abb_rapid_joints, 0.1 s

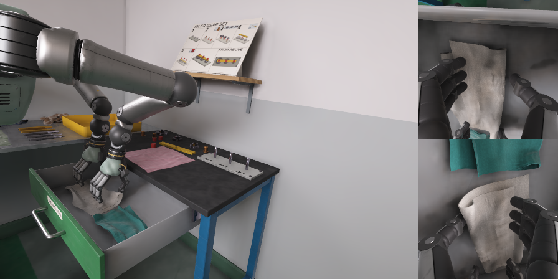R joints 82 36 -115 118 -65 -9 1, 336 -148 702, -18 5 -98, -96 20 18, 67, tips 0 -43 145, 23 42 147, 0 42 147, -23 42 147. L joints 90 4 -123 101 -59 4 -8, 371 11 701, -17 4 -98, 96 -21 -18, 68, tips 0 43 145, 23 -42 147, 0 -42 147, -23 -42 147. Torso joints 665. Base. Camera -159 -790 1153, 87 43 -25, 47 -88 11
T_ROB_R: MoveAbsJ [81.9,36.0,-115.4,118.4,-65.0,-9.4,1.2], vmax, fine, tool0;
T_ROB_R: g_MoveTo 67.4;
T_ROB_R: Set_thumb [0.0,-43.0,145.2];
T_ROB_R: Set_index [23.0,42.2,147.1];
T_ROB_R: Set_middle [0.0,42.1,146.9];
T_ROB_R: Set_ring [-23.0,42.2,146.8];
T_ROB_L: MoveAbsJ [89.9,4.3,-123.0,100.6,-59.2,4.0,-8.0], vmax, fine, tool0;
T_ROB_L: g_MoveTo 67.8;
T_ROB_L: Set_thumb [0.0,43.3,144.9];
T_ROB_L: Set_index [23.0,-42.4,146.7];
T_ROB_L: Set_middle [0.0,-42.2,146.6];
T_ROB_L: Set_ring [-23.0,-42.4,146.8];
Set_torso [665.2];
Set_base [0.0,0.0,0.0];

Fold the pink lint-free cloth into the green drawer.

T_ROB_R: MoveAbsJ [82.0,36.1,-115.6,119.3,-65.0,-11.5,2.0], vmax, fine, tool0;
T_ROB_R: g_MoveTo 79.4;
T_ROB_R: Set_thumb [0.0,-49.7,145.1];
T_ROB_R: Set_index [23.0,48.1,147.0];
T_ROB_R: Set_middle [0.0,48.0,146.8];
T_ROB_R: Set_ring [-23.0,48.1,146.8];
T_ROB_L: MoveAbsJ [90.1,4.4,-122.9,101.4,-59.0,2.6,-7.4], vmax, fine, tool0;
T_ROB_L: g_MoveTo 79.8;
T_ROB_L: Set_thumb [0.0,49.9,144.8];
T_ROB_L: Set_index [23.0,-48.3,146.6];
T_ROB_L: Set_middle [0.0,-48.1,146.5];
T_ROB_L: Set_ring [-23.0,-48.2,146.7];
